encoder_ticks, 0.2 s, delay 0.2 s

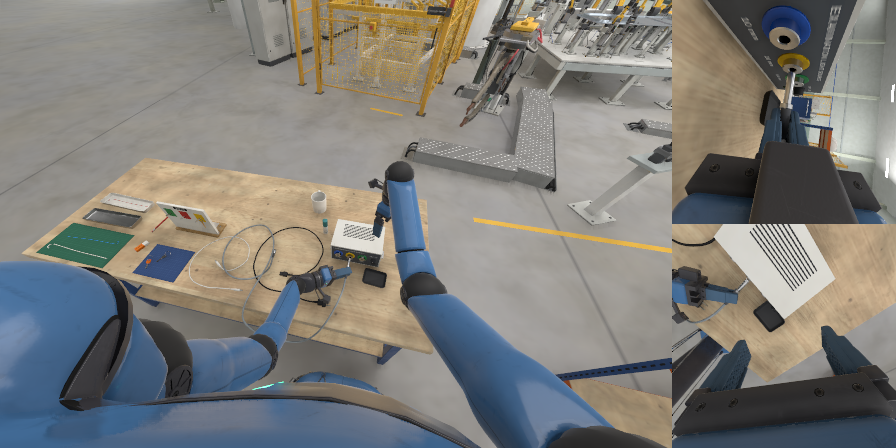R joints -16 42 73 0 -115 136, 634 -57 294, 1 1 -100, 87 -50 1, 94. L joints 3 7 55 93 -56 -35, 542 55 65, 56 -80 -24, -1 -29 96, 12. Torso joints 845. Base. Camera 104 15 916, 62 12 -78, 20 -98 0
1867,2527,2881,2051,743,3595,94,2080,2122,2673,3102,1416,1645,12,845,0,0,2048

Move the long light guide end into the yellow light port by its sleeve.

1867,2527,2881,2051,743,3595,94,2079,2153,2632,3108,1417,1634,0,845,0,0,2048
